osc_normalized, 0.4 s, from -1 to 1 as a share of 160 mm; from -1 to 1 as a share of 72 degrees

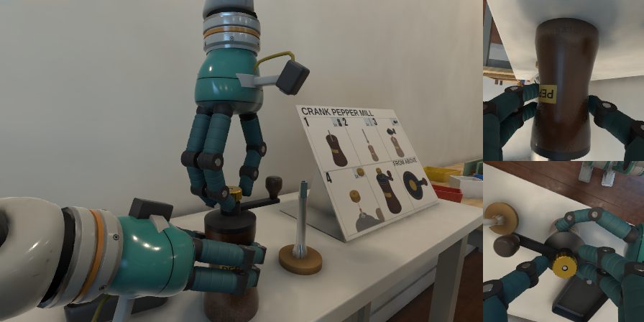R 377 -230 151, 0 0 -100, -23 97 0, 33, tips 0 -25 145, 12 24 146, -12 25 147. L 380 -223 76, 14 -90 -41, 99 16 -1, 47, tips 0 32 145, 12 -31 146, -12 -33 146. Base. Camera 177 -62 229, 73 -66 -17, -67 -74 0

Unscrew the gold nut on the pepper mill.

[0.000, 0.000, 0.000, 0.000, 0.000, -0.109, 0.51, 0.000, 0.012, 0.001, 0.000, -0.008, 0.000, 0.000, -0.010, 0.001, 0.000, 0.000, 0.000, 0.000, 0.000, 0.000, 0.49, 0.000, 0.000, 0.000, 0.000, 0.000, 0.000, 0.000, 0.000, 0.000, 0.000, 0.000, 0.000]
